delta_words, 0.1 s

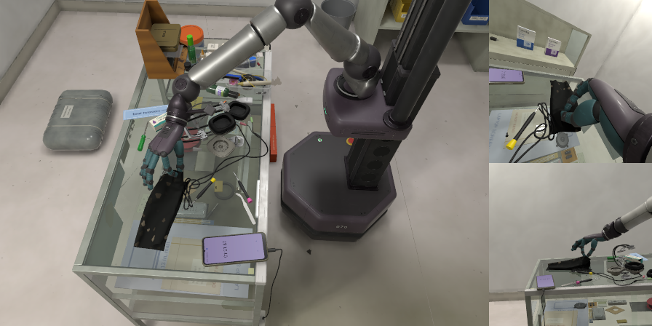R -194 813 548, 7 90 -43, -55 -33 -77, 37, tips 21 33 125, 20 45 119, 4 123 122, -14 121 116, -35 111 98. Camera 1631, 0 81 58, 100 0 0

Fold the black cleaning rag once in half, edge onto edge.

R right 5 down 16 close 3t500502500i500498499m500500500r500500500l500500500
